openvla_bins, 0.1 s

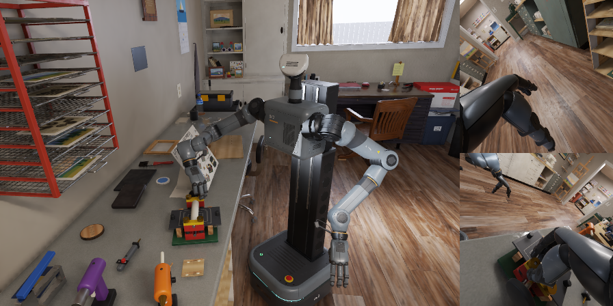R -131 189 1310, 4 91 42, 45 36 -82, 23, tips 17 24 124, 25 62 125, 6 65 125, -13 40 67. L 422 485 1168, 4 91 41, 18 -41 89, 96, tips 17 13 122, 29 -106 123, 6 -107 125, -18 -107 121. Base. Camera 1568, -4 -91 -41

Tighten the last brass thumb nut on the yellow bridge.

128 128 128 129 154 139 47 129 132 127 129 130 127 128 127 127 128 128 128 128 128 128 128 128 128 255 128 128 128 128 128 128 128 128 128 128 128 128 128 128 128
